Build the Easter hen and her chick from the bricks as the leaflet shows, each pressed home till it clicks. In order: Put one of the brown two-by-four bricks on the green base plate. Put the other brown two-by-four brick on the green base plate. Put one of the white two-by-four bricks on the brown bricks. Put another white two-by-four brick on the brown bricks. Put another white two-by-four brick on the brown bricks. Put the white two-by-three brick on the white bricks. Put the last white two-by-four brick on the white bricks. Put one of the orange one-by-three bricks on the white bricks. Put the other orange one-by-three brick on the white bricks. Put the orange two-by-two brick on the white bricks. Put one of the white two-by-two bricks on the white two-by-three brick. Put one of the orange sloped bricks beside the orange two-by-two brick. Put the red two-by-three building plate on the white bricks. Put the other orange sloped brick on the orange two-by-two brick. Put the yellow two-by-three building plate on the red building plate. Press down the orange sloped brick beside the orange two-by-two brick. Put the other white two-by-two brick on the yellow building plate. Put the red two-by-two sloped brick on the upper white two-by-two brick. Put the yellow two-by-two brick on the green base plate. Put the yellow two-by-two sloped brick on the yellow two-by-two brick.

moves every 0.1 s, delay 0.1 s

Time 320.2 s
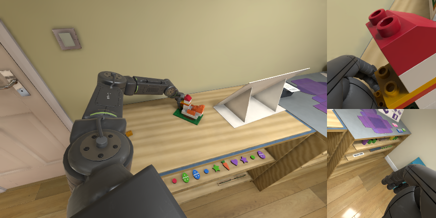C542 R644560224500600500581500558081t513490603i518589604m503590605r489590602l476588586e584514147 L529634407519598490448501414026t513481604i520443606m505442605r492465547l482465543e454564349 E555542

L499509500
L500508499
hold
hold
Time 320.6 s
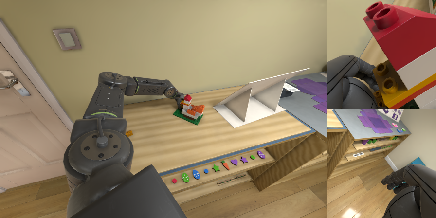C542 R644560224500600500581500558081t513490603i518589604m503590605r489590602l476588586e585514147 L529635408519598490448501414026t513481604i520443606m505442605r492465547l482465543e454564349 E555542

hold
L500505499t501485496i499509498m500507498r500499500
L500503500t500499500i500501500m500501500r500500499
L500501499t500501500i500499500m500499500r500501500
L499500499t500501500i500498500m500498500r500501500
L499498499t500501500i500498500m500498500
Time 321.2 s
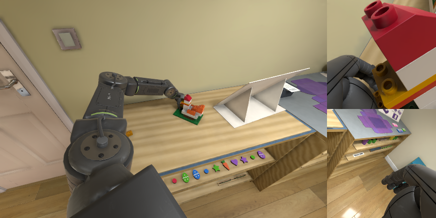C542 R644560224500600500581500558081t513490603i518589604m503590605r489590602l476588586e584514146 L529635407518598490448501414029t512484604i520442606m505441605r492466547l482465543e454564348 E555542

L499497499t500502500i500497500m500497500r500499500
L499491499t500507500i500492500m500492500r500500503l500501503
L497485497t500511500i500487500m500487500
L489479492500502500500t500513500i500485499m500484500r500501505l501502503
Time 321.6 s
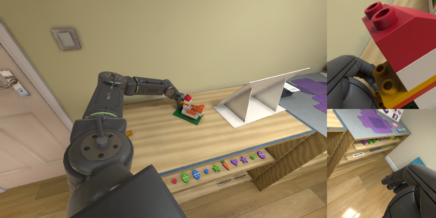C542 R644559224500600500581500558081t513490603i518589604m503590605r489590602l476588586e584514146 L529634407518598490448501414040t512488604i520436606m505435605r492466549l482466544e453564348 E555542

L479476485500504500500m500490500l501501504
L465475475500507500500r500501503
L454477467500509500500r500500502l500500503
L444480460499511500500r500500502
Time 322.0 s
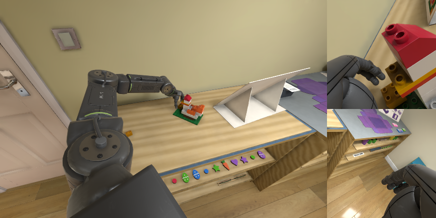C542 R644559224500600500581500558081t513490603i518589604m503590605r489590602l476588586e584514146 L521627402518598489445501417064t512499605i520423605m506423605r492467553l482467549e441559344 E555542

L439483456499512500500
L436486454499513500500r500500501e442483459
L435488453499513500500e444487453
L434490453499513500500
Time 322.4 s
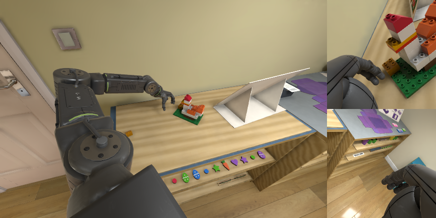C542 R644559224500600500581500558081t513490603i518589604m503590605r489590602l476588586e584514146 L503621389516598487434501424064t512499604i520423605m506423605r492467555l482467550e423554331 E555542

L434493452499513500500
L434496452499514500500
L434498452499514500500
L435500453499514500500
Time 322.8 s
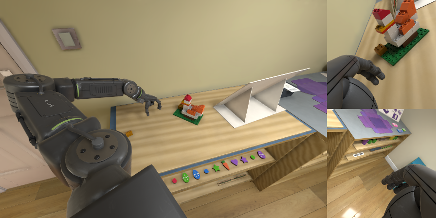C542 R644559224500600500581500558081t513490603i518589604m503590605r489590602l476588586e585514146 L482620375514598485425501434064t512499604i520423605m506423605r492467555l482467550e408551314 E555542

L436503454499513500500e472511439
L442506457499512500500
L450509463499510500500
L464512473499508500500
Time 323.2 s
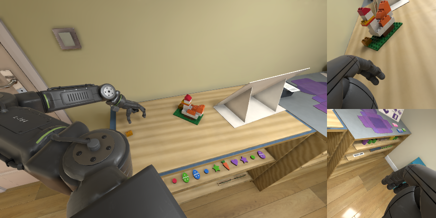C542 R644559224500600500581500558081t513490603i518589604m503590605r489590602l476588586e585514147 L463620361511598484416501445064t512499604i520423605m506423605r492467555l482467550e401554295 E555542

L476513482
L487510491499503500500
L494506496
hold
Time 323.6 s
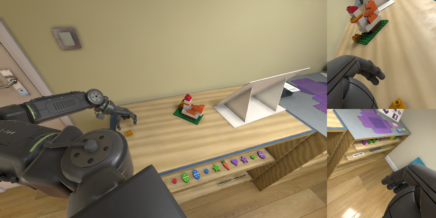C542 R644559224500600500581500558081t513490603i518589604m503590605r489590602l476588586e585514147 L455624355511598482413500450064t512499604i520423605m506423605r492467555l482467550e399556291 E555542

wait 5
L499500500
hold
hold
hold
L501505500t500497500i499505500m500503500
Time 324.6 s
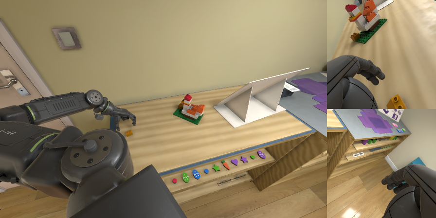C542 R644559224500600500581500558081t513490603i518589604m503590605r489590602l476588586e585514147 L455624355510598482413500450064t512499604i520423605m506423605r492467555l482467550e400556291 E555542

L501510500t500495500i499507500m500505500
L502517500t500495500i500507500m500505500
L501521500t500495500i500506500m500505500
L501523500t500495500i500506500m500505500
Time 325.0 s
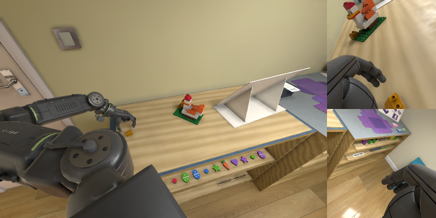C542 R644559224500600500581500558081t513490603i518589604m503590605r489590602l476588586e585514147 L455629355511598482413500450052t512494604i520431605m505428605r492467555l482467550e400558292 E555542

L500521500t500495500i500505500m500505500
L500516500t500495500i500505500m500505500
L500512499t500495500i500505500m500505500
Lt500496500m500505500
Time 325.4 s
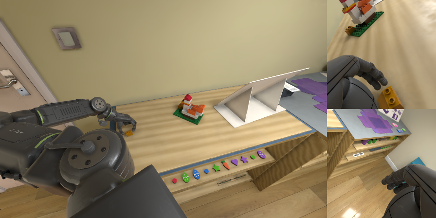C542 R644559224500600500581500558081t513490603i518589604m503590605r489590602l476588586e585514147 L455635355511598482413500450040t512488604i520437605m505435605r492467555l482467550e400561294 E555542

Lt500496500i500504500m500505500
Lt500496500i500504500m500505500
Lt500496500i500504500m500505500
Lt500496500i500504500m500505500
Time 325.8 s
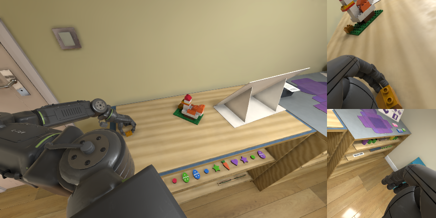C542 R644559224500600500581500558081t513490603i518589604m503590605r489590602l476588586e585514147 L455635355510598482413500450030t512484605i520442605m505441605r492467555l482467550e400561294 E555542

Lt501500500i500499500m500505500
Lt501493499i500502500m500502499
Lt501481495i499507498m500507497r500499498l500500498
Lt502471491i498513497m499511495r500500497
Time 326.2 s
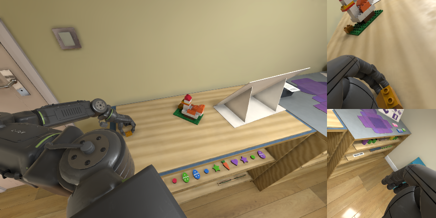C542 R644559224500600500581500558081t513490603i518589604m503590605r489590602l476588586e585514147 L455635355510598482413500450028t513482604i520442605m506442605r492466555l482467550e400561294 E555542

Lt502471490i498514496m499514494l501500498
L500499500t503471490i498516495m499515494r500500498l501500498
L500494500r500500498
L502488501r500500498l500500498
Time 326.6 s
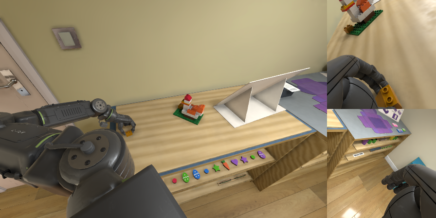C542 R644559224500600500581500558081t513490603i518589604m503590605r489590602l476588586e585514147 L455635355510598482413500450026t513481604i519443605m505443605r492466552l483467547e400561294 E555542

L510483506500498501500i499515495r500500498l500500498
L521481513500497501500
L536483524500494500500t502471489r500500498l500499498
L549486532500492500500
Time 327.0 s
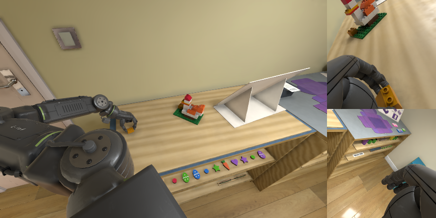C542 R644559224500600500581500558081t513490603i518589604m503590605r489590602l476588586e585514147 L461630359510598482415499448026t513481604i520443605m505443605r492467549l482467545e402557298 E555542

L558489539500490500500
L563491541500489500500r500499499l500499499
L565493542501488499500
L566494542501487499500
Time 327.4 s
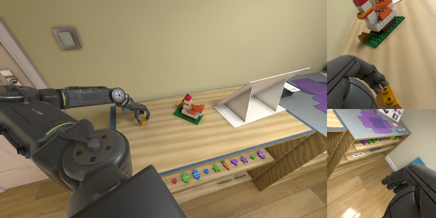C542 R644559224500600500581500558081t513490603i518589604m503590605r489590602l476588586e585514146 L479627372511598482421498439026t512481604i520443605m505443605r492466548l482465543e410553316 E555542

L566494543501487499500
L566494543501487499500t503471490r499499499
L565494544501487499500
L564494544502487499500
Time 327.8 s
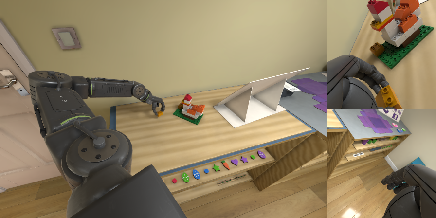C542 R644559224500600500581500558081t513490603i518589604m503590605r489590602l476588586e584514146 L500625385514598484430499428026t512481604i520443605m505443605r491465547l482465543e423554332 E555542

L563494544502487499500
L562495543502487499500
L557497540501488500500e557510530
L549500535501489500500e554507524
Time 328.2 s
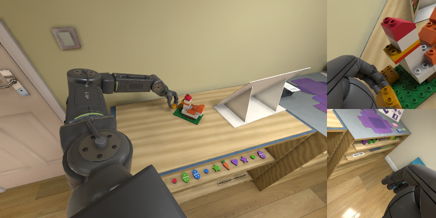C542 R644559224500600500581500558081t513490603i518589604m503590605r489590602l476588586e584514146 L519624399517598487440499420026t512481604i520443605m505443605r491465547l482465543e440559343 E555542

L535503526501492500500
L522506517
L511506509502497500500
hold
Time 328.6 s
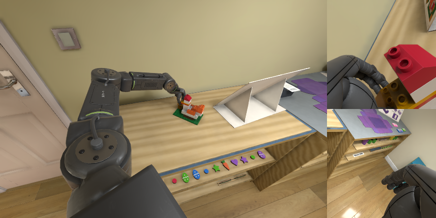C542 R644559224500600500581500558081t513490603i518589604m503590605r489590602l476588586e584514146 L529626406518598488446500416026t512481604i520443605m505443605r491465547l482465543e451561348 E555542

hold
hold
hold
L499501499500499500500
L499503499501498500500
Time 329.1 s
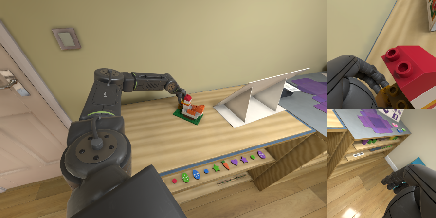C542 R644559224500600500581500558081t513490603i518589604m503590605r489590602l476588586e584514146 L529627407518598489447500415026t512481604i520443605m505443605r491465547l482465543e452561348 E555542

L499505498
L499505499
L499503499500499500500
hold
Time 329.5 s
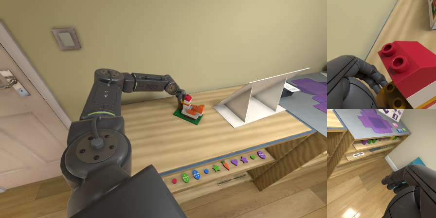C542 R644559224500600500581500558081t513490603i518589604m503590605r489590602l476588586e584514146 L529628407518598490448501415026t512481604i520443605m505443605r491465547l482465543e452561348 E555542

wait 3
L499500500
L499502500
L499504500
L499506499
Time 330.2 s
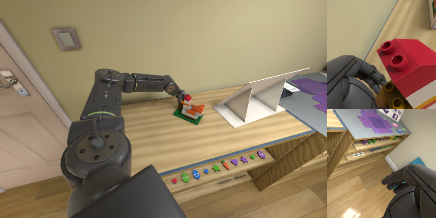C542 R644559224500600500581500558081t513490603i518589604m503590605r489590602l476588586e584514146 L529629407518598490449501414026t512481604i520443605m505443605r491465547l482465543e452561348 E555542

L499508499
L499510499
L499511499
hold
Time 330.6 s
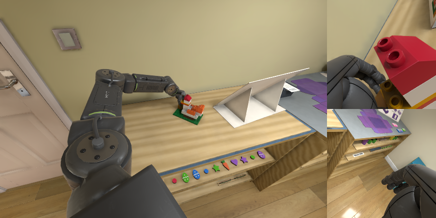C542 R644560224500600500581500558081t513490603i518589604m503590605r489590602l476588586e584514147 L529630407518598490449501414026t512481604i520443605m505443605r491465547l482465543e453562349 E555542

hold
hold
L499506499t502478494i498512497m500511496r500499500
L499503499t500492499i499504499m500504499
L499501499500500500500t500501500i500499500m500499500r500501500
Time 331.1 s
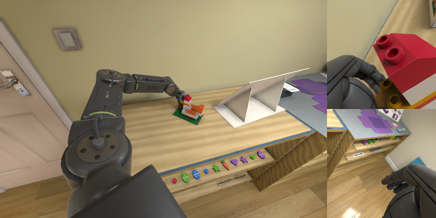C542 R644560224500600500581500558081t513490603i518589604m503590605r489590602l476588586e585514147 L529630407518598490449501414027t512482604i520443605m506443605r491464547l482465543e453562349 E555542

L499500499t500501500i500499500r500501500
Lt500501500i500498500m500498500
L499497499t500501500i500498500m500498500
L499491499t500505500i500495500m500495500r500500501l500500501
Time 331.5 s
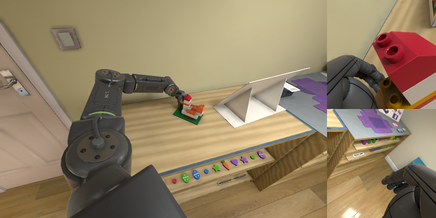C542 R644559224500600500581500558081t513490603i518589604m503590605r489590602l476588586e584514146 L529630407518598490449501414031t512484604i520440605m506440605r492465547l482465543e452562348 E555542

L497484499500501500500t500509500i500489500m500490500l500501503
L490475497501503502500t500511500i500487500m500487500r500501505l500501502
L480467495502506503500r500501503l501501504
L467459492503510505500t500504500l500500503
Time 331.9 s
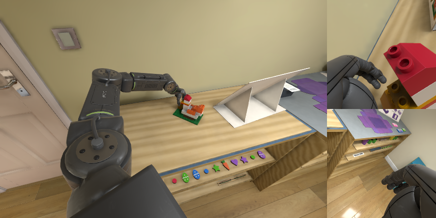C542 R644559224500600500581500558081t513490603i518589604m503590605r489590602l476588586e584514146 L527624406517598491447501415055t512495604i520428605m506428605r492466551l482466546e449560347 E555542

L455454490504513507500r500499503
L446452488505516508500l500500501
L442454487506517509500t500499500r500499503l500500501
L444461487506517508500r500500502
